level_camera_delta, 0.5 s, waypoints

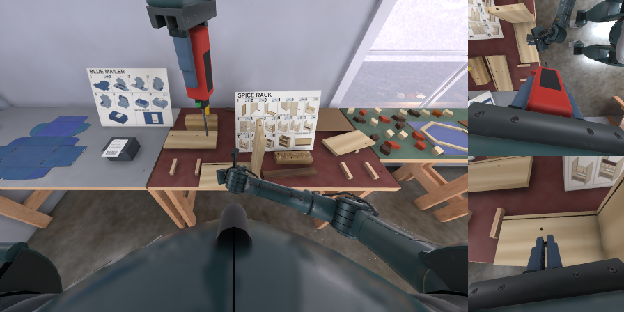R -22 547 395, -15 71 69, 98 0 22, 6. L -67 115 299, -1 100 1, -28 0 -96, 42. Base. Head 0 49. Camera 1404, 0 75 66, 100 0 0

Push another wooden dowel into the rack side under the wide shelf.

R453517542500496500494 L500499500500500500490 B500500500 E500500
